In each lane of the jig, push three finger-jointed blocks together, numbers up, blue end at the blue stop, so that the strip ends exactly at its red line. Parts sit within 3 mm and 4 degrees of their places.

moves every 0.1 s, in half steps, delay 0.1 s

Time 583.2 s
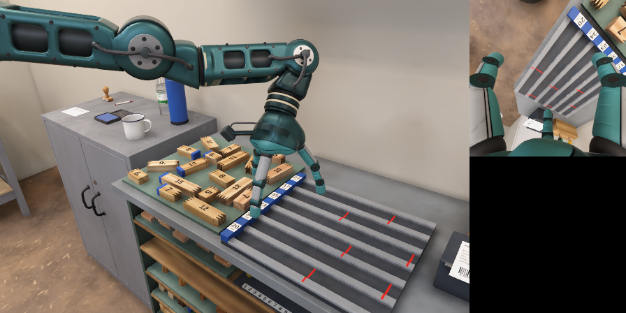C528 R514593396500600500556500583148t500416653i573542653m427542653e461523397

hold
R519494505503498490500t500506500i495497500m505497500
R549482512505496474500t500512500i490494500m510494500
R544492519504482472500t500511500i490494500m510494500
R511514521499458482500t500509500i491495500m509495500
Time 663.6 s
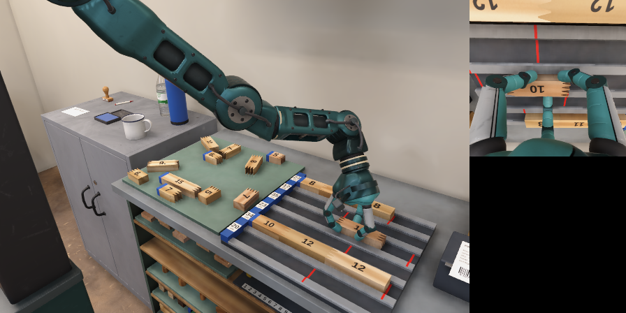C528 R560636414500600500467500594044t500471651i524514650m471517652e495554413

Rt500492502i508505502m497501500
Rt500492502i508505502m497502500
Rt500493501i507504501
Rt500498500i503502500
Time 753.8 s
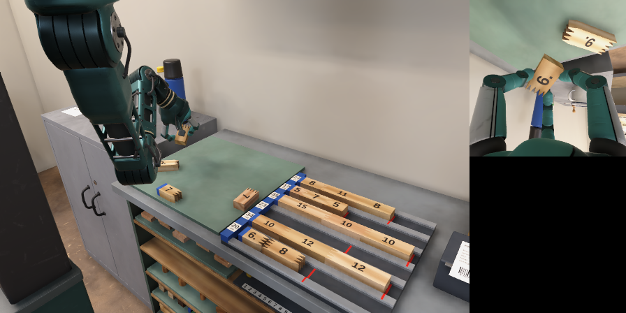C528 R453609517499579562407477528043t500466652i525514651m476514651e437596431

R626482504537576536500i497492498m501495499
R626484493536576538500i497492498m501495499
R627486483536576538500i497492498m501495499
R628490473537576539500i498492498m500494499
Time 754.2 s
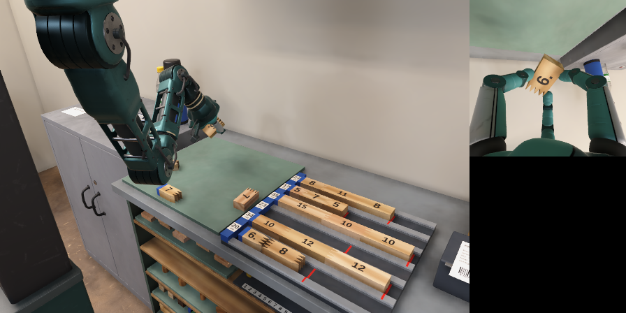C528 R480605516518562576442444560043t500466652i525514651m476514651e446596430

R624492462536574541500i498492498m500494499
R622494449535574542500i498492498m500494499
R617494439535574542500i498492498m500494499
R614496431536574544500i498492498m500494499
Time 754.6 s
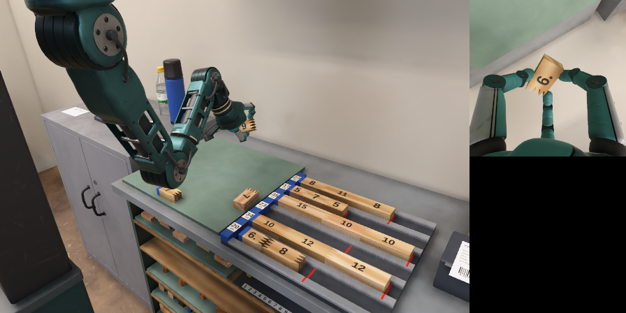C528 R507604507542552575497419558043t500466652i524514651m476514651e454596426

R607498424536572544500i499493499m500494499
R602500414537572542500i499493499m500494499
R595502408537572542500i499493499m500493499
R589502402537572542500i499493499m500493499
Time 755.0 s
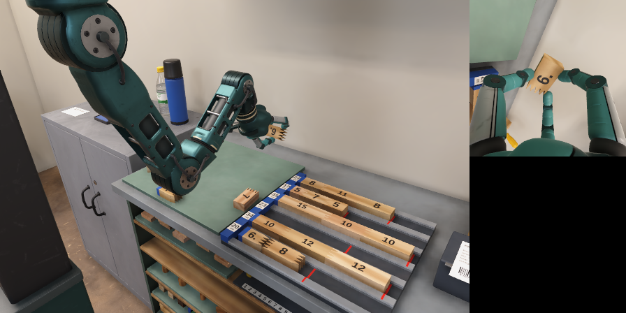C528 R529604489562550561546414524043t500466652i524514651m476514651e461596420

R583502397537572542500i499493499m500493499
R574504392537572542500i499493499m500493499
R564508385536574544500i499493499m500493499
R554508381535574542500i499493499m500493499
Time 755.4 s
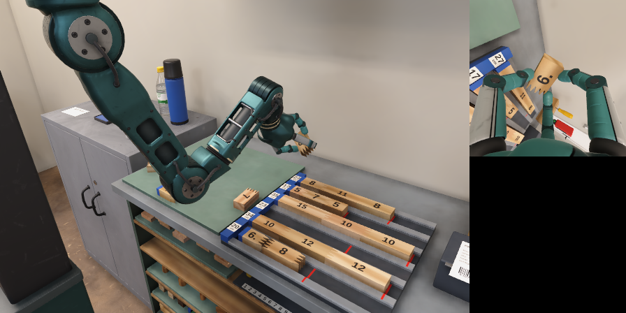C528 R545605466572558540569434471043t500466652i524514651m476514651e467596412

R544510380533574541500i499493499m500493499
R535512378533576541500i499493499m500493499
R522516377532576542500i499493499m500493499
R510520376530576544500i499493499m500493499
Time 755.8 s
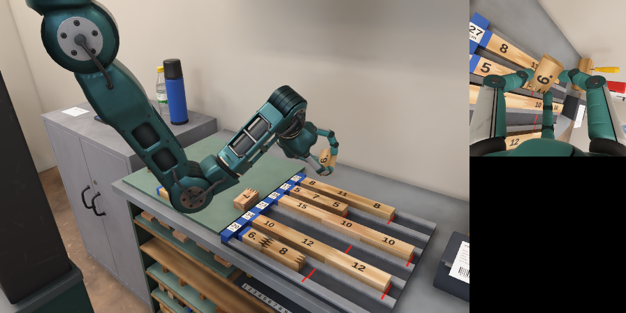C528 R552608440567572517556466424043t500466652i524514651m476514651e469596404

R498522377528578544500i499493499m500493499
R489526379525578544500i499493499m500493499
R476528384523578546500i499493499m500493499
R464532388521576546500i499493499m500493499
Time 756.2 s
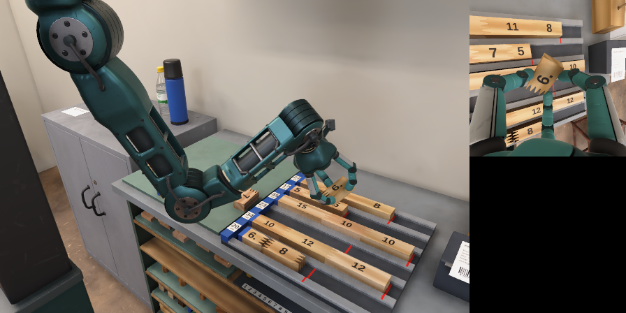C528 R549614414545589501511495401043t500466652i524514651m476514651e470597396

R453534395521576546500t500512496i499493498m500493499
R447536398518578546500i499493498m500493499
R447536406516574542500i499493499m500493499
R452538419512566535500i499493499m500493499
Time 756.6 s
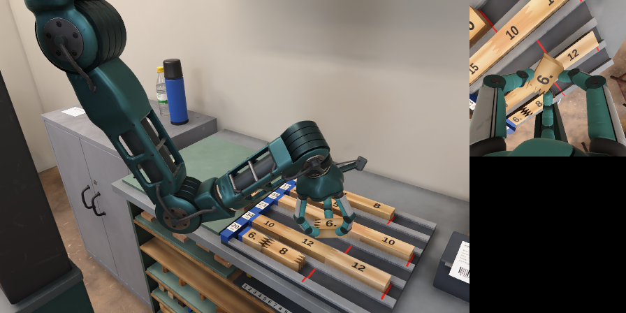C528 R538621393513599498458504409043t500466652i524514651m476514651e467597390

R464540438507550525500i499493499m500493499
R477542457502534515500i499493499m500493499
R489532476502520507500i499493499m500493499
R497516492i499493499m500493499
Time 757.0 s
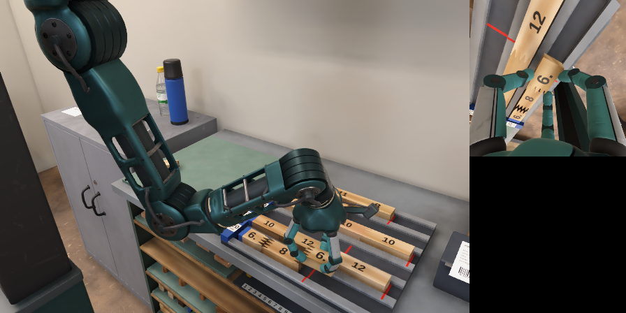C528 R532629383500600501434501425043t500466652i524514651m476514651e463598388

Ri499493499m500493499
R500500500i499493499m500493499
Ri499493499m500493499
R497502500i499493499m500493499
R494504497i499493498m500493499
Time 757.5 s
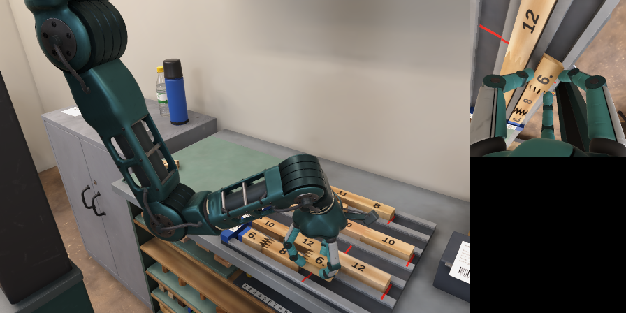C528 R532630383500600501434501425043t500466652i524514651m476514651e463599388

R494510497i499493498m500493499
R496516499i499493498m500493499
R497520500i499493499m500493499
R500518500i500493499m500493499
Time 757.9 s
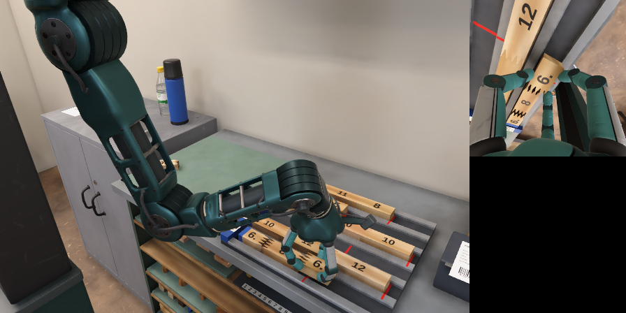C528 R531633382500600501434501425043t500466652i524514651m476514651e461599388

R500516500i500493499m500493499
R500512500i499493499m500493499
R496508504i499493499m500493499
R486502512i499493499m500493499
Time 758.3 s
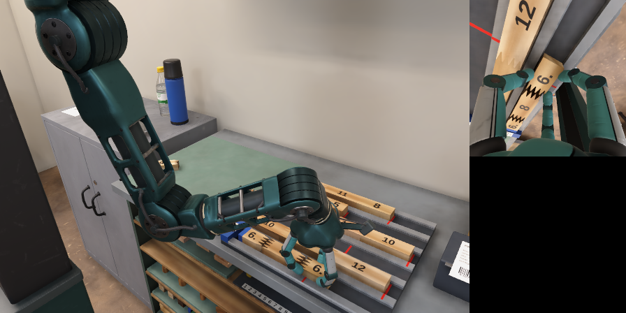C528 R531635383500600501434501425043t500466652i524514651m476514651e460600389

R480500517i499493499m500493499
R477500520i499493499m500493499
R477500520i499493499m500493499
R477500520i499493499m500493499
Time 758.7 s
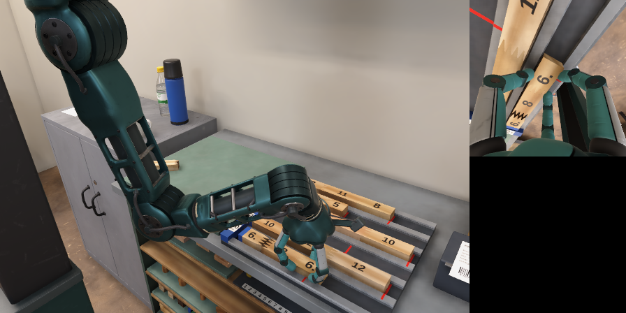C528 R527635386500600500434501425043t500466652i524514651m476514651e456601391

R480500519i499493499m500493499
R480500519i499493499m500493499
R482500516t500510497i493496497m507496497
R485500513
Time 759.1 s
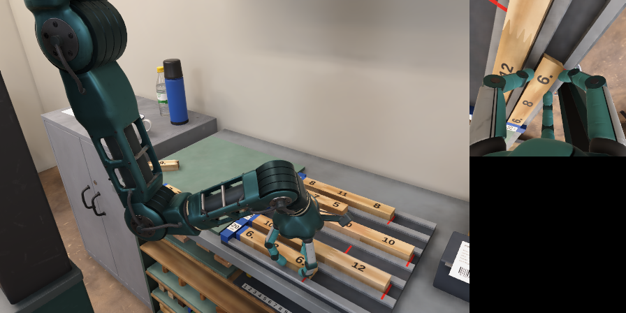C528 R523635390500600500434501425043t500466652i524514651m476514651e451602392

R490500508
hold
Ri495497498m505497498
hold
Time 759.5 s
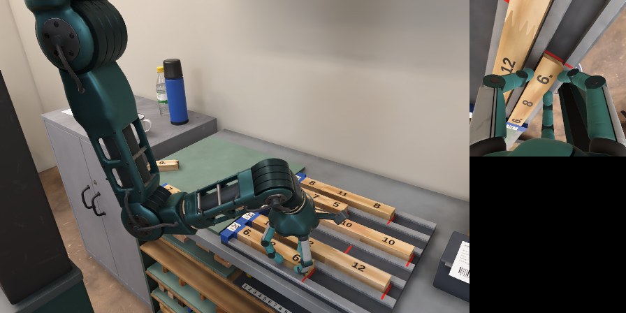C528 R522635391501600500434501425042t500466652i523513650m477513651e450602393

hold
Rt500505499i498499499m502498499
Rt500499500i500500501m499500500
Ri501501500
Rt500499500i502501500m498501500
Rt500499500m498501500
Rm498501500
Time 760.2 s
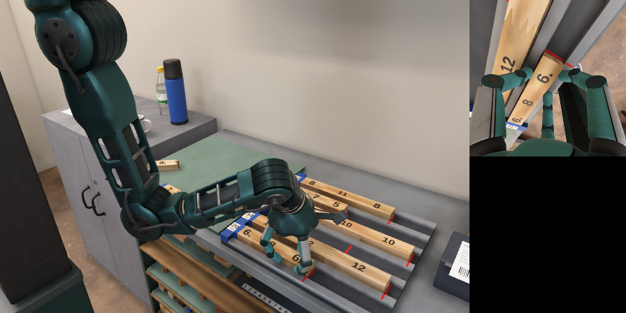C528 R521635391500600501434501425046t500463653i525514651m475514651e450602393

hold
hold
R500482503499498501500
R500454508
R499442540500492500500i503502500m498501500
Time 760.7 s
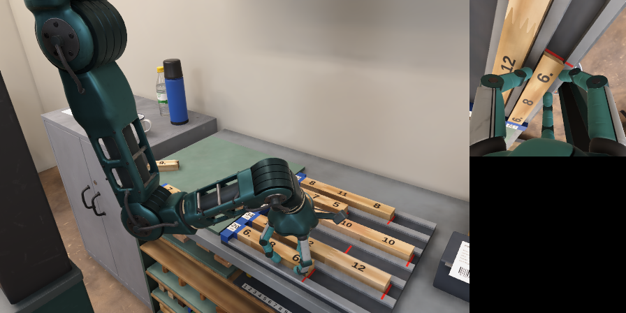C528 R521633392500600500435500424048t500462653i525515651m474515651e452602393

R494448581500482500500t500501500i504502501m496502501
R481466613500474500500i505503501m496503501
R472482626500470500500
R461494626501468501500t500501500i502501501m498501501
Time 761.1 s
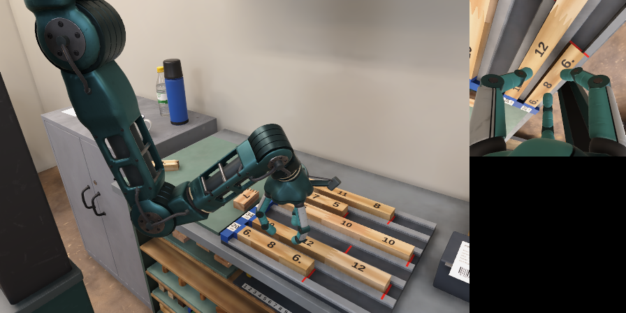C528 R519624409500600499445500416053t500463653i529517652m471517651e453601396

R451498623501468501500i501501501m498501501
R439500618501470501500
R430500612503470500500
R421500604503468500500
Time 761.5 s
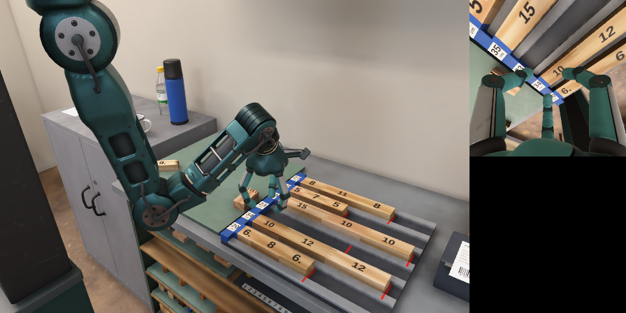C528 R508623434500600499465499406055t500464653i531518652m469518652e450602401

R411500598501468501500
R402500590501468501500
R396500581501466501500
R390500570503466503500
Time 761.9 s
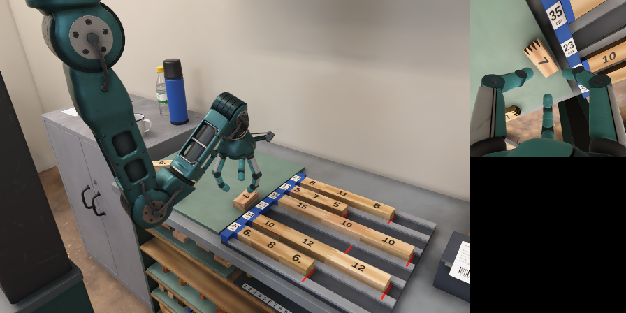C528 R489623454500600499488499401055t500464653i531518653m469518652e444602403

R383500561503466503500
R378502548501466501500
R376502538501466501500
R384506527501470501500
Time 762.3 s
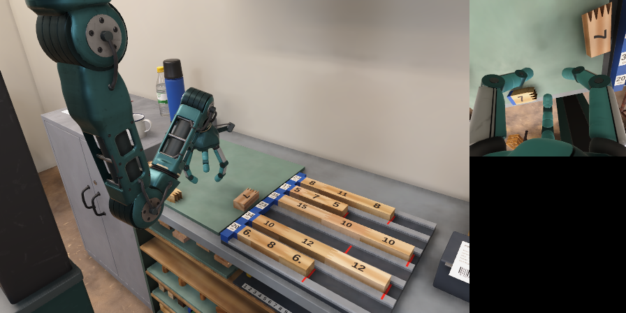C528 R465623465500600499512499401055t500464653i531518653m469518652e440603401

R396514513501474501500
R420522505501478501500
R446530500500484503500
R470526500500492503500
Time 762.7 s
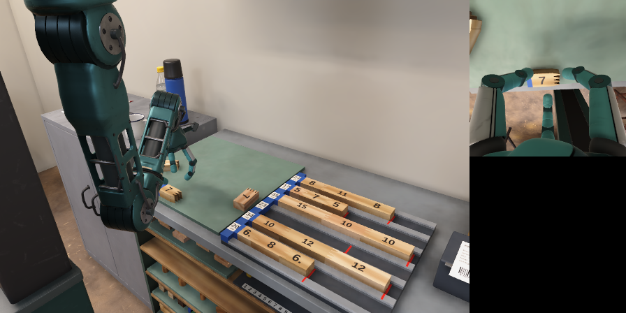C528 R446626468500600500530500405055t500464653i531518653m469518652e437603397

hold
hold
hold
R500502500
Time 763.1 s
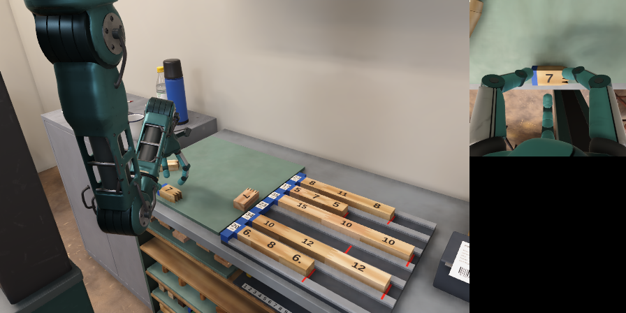C528 R443629468499600500532500405055t500464653i531518653m469518652e437603395

R503510500t500497500i503502500m497502500
R506520500501498499500
R506528500
R503528500
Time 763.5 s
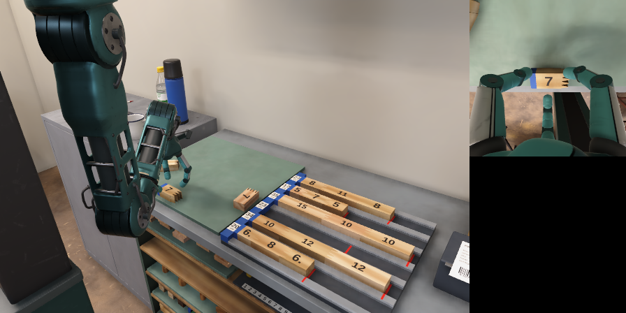C528 R444632468500600500533500406061t500461653i534519653m466519653e436603393

R501522501
R501516501
R500508500
hold
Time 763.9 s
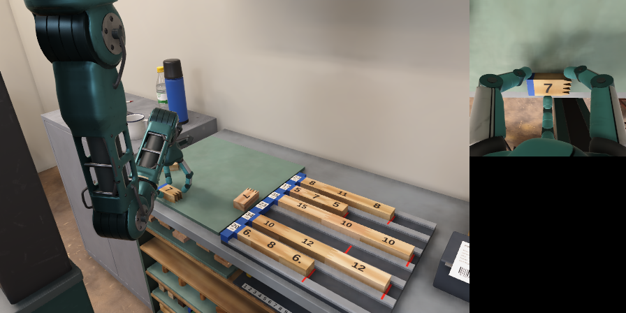C528 R444636468500600500533500406062t500461653i534520653m466520653e436603392

hold
Rt500506500i495497500m505497500
Rt500512500i490494500m510494500
Rt500503499i496498499m504498499
Rt500506498i491495497m509495497
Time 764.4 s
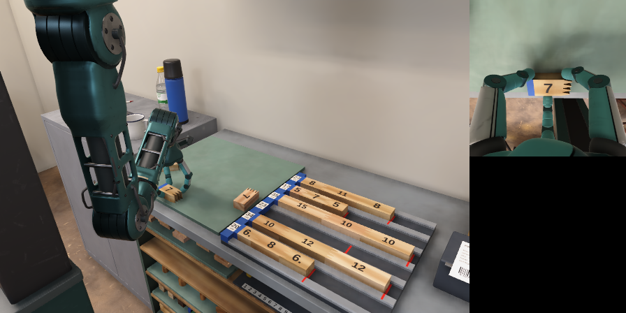C528 R444636468500600500533500406049t500469653i528516653m471517653e436603392

Rt500507497i489494496m512493495
hold
hold
hold
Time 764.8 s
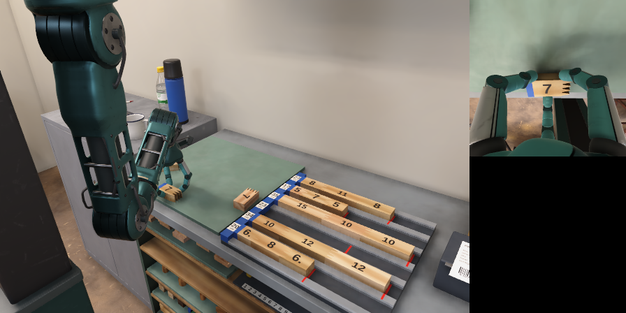C528 R444636468500600500533500406044t500472651i526515652m471517652e436603392

Rt500503499
R500490500e500490500
R500474500i491496497e500474500
R500458500i491496497e501460501
R500454500i490496497m512494496e501456501
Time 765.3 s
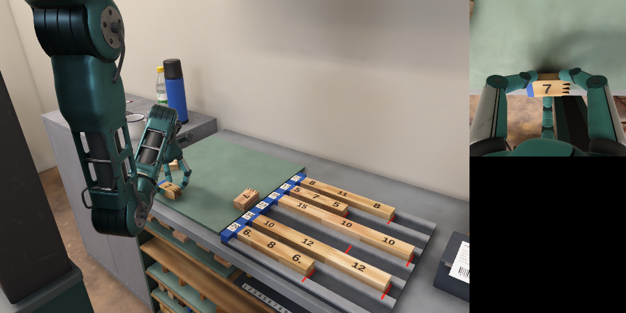C528 R444631468500600500533500406044t500472651i526515652m471517652e436598392

R500462500i490496497m512494496e500458500
R500478500i490497497m512494496e499472499
Ri490497497m512494496
Ri490497497m512494496
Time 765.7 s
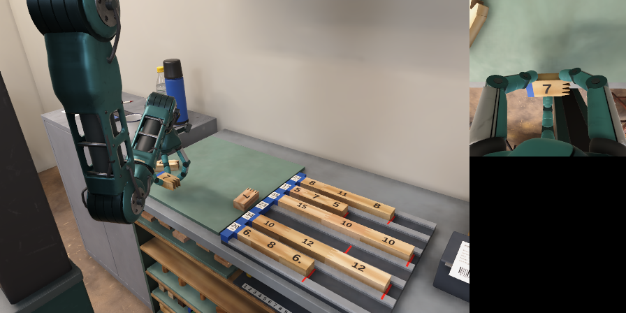C528 R444625468500600500533500406044t500472651i526515652m471517652e436592392

Ri490497497m512494496
Ri490497497m512495496
Ri490498497m512495496
R517494505i490498497m512495497
R546486512i489498497m513495496
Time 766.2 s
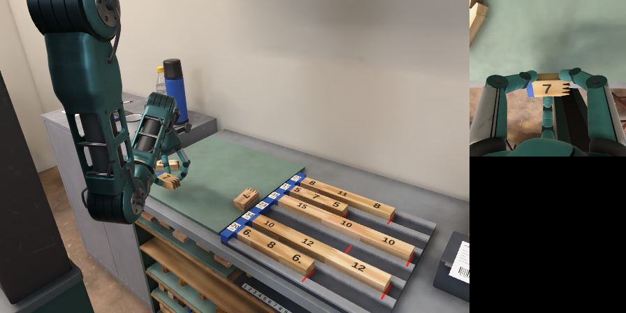C528 R445625468500600500533500406044t500472651i526515652m471517652e436593392

R581486515i489498497m513495496
R611492512i489498497m514494496
R629496501t500502500i489499497m514494496
R634498487i489499497m513495496
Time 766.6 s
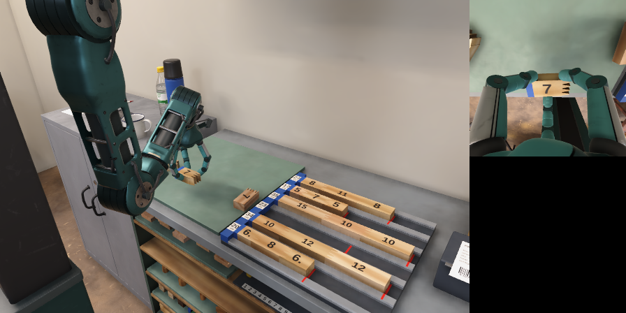C528 R466623471500600500533501406044t500472651i526515651m471517652e441592402

R632500471i489499497m513495496
R627500459i489499497m513495496
R622500446i489499497m513495496
R617500434i489499497m513495496
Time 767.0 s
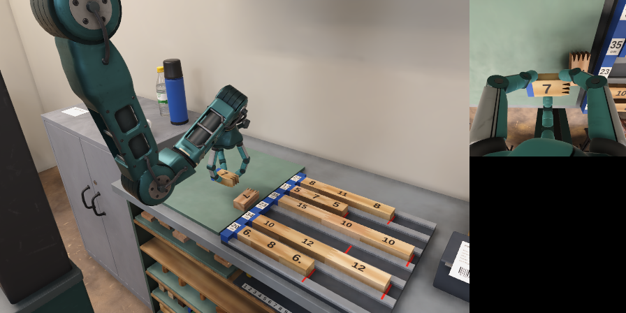C528 R493623463499600501533501406044t500472651i526515651m471517652e451591407

R610500424i489499497m513495496
R602502417i489500497m513495496
R588508415t500501499i489500497m514495496
R573514420i489500497m514495496
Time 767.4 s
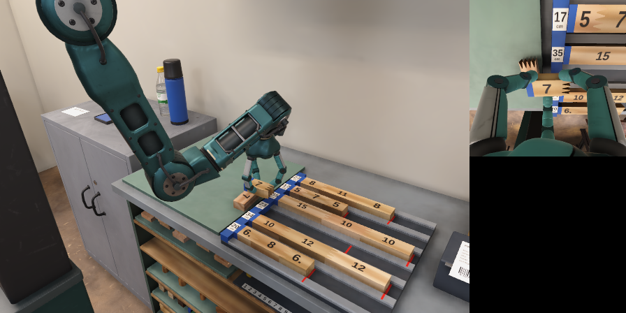C528 R514624446499600501533501406044t500472651i526515651m471517652e462588406

R552520437i489500497m514495496
R533526455497502500500i489500497m514495496
R517524475i489500497m514495496
R507512490i489500497m514495496
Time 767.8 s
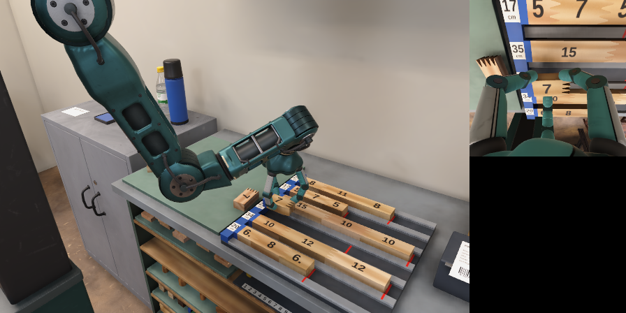C528 R522629435499600500532501405044t500472651i526515651m471517652e466587403

Ri489500497m514495496
Ri489500497m514495496
Ri489500497m514495496
R500506500500502500500i489500497m514495496
R500516497500506500500i489500497m514495496
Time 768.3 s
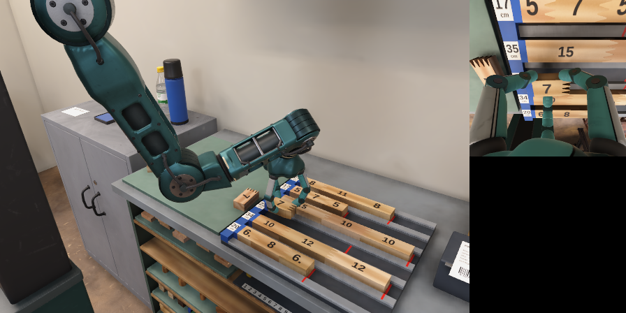C528 R522629435499600500532500405044t500472651i526515651m471517652e466587403

R500522497500506500500i489500497m514495496
R500524500i489500497m514496496
R500522500i489500497m514496495
R500518500i489499497m514496495
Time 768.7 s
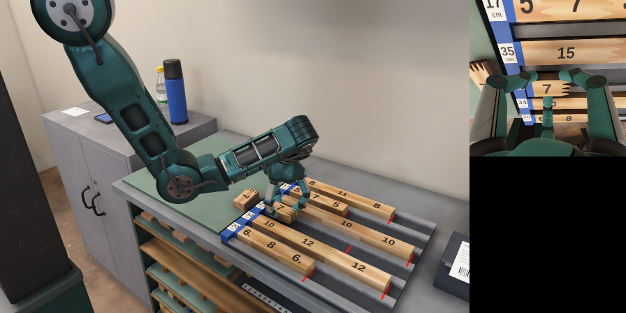C528 R522634435499600500529500404044t500472651i526515651m471517652e465588403

R500510500i489499497m514496495
Ri490499497m514496496
Ri490499497m514496496
Ri489499497m514496496
Ri491498497m513496496
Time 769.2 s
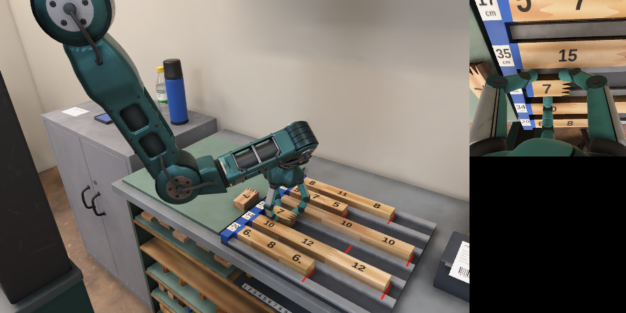C528 R522636435499600500529500404044t500472651i526515651m471517652e464588403

R500500500t500501500i495500499m506498499
Rt500499500i501500500m500500501
Rm499500500
Rt500498500i501501500m499501499
Rt500497500i502501500m498501499
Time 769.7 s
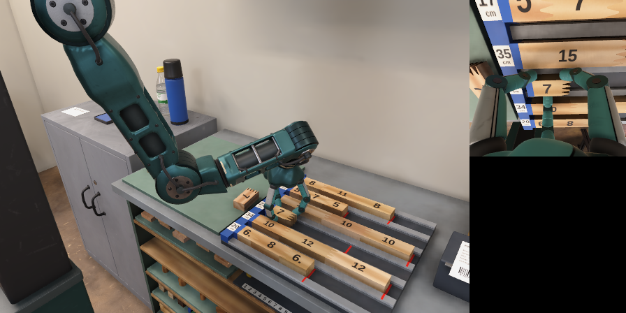C528 R522636435499600500529500404047t500470651i527516652m470517652e464588403

hold
hold
hold
R501482501501500499500m498501501
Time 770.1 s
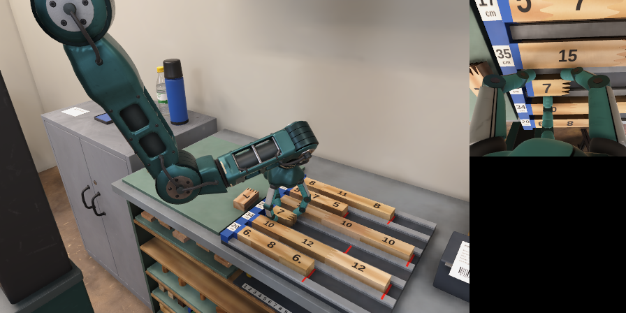C528 R522636435499600500529500404050t500468651i529517652m469518651e464588403

R507452504503498494500
R521432524505482480500t500498500i501501500
R536432552507460463500t500497501m501499500
R542448576506440452500t500497501i502501500
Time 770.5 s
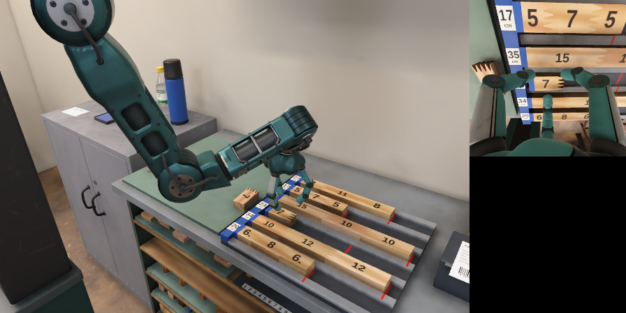C528 R527624440513599504541498409053t500466651i530517652m468519652e466587405

R537466587503430449500t500498501
R524480592502426450500i501501501
R513486593498426452500
R500488592495424452500t500499500
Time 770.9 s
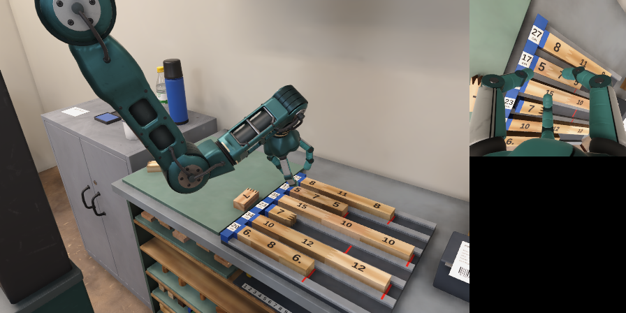C528 R533619459541589520577477441055t500465652i531518653m469518652e467586411

R490490591491424454500
R479494589487422455500
R470494586482422457500
R461496581480422460500
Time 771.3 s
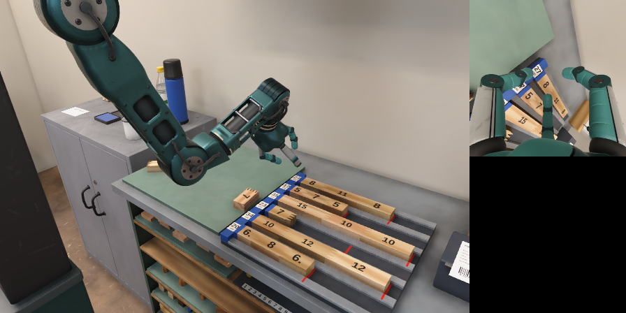C528 R530617478552576539584447491056t500464652i531518653m469518652e465585417

R454496577477424460500
R445498572476424462500
R439498567471422463500
R435498563470422465500
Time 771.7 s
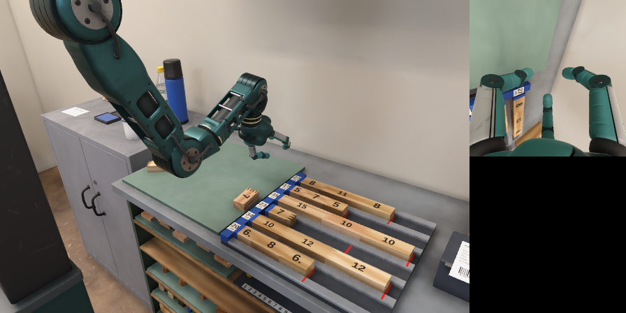C528 R519616494547571553557430543056t500464652i531518653m469518652e461585424

R434498564471422463500
R431502559471424463500
R426502552470424465500
R421502545467424468500
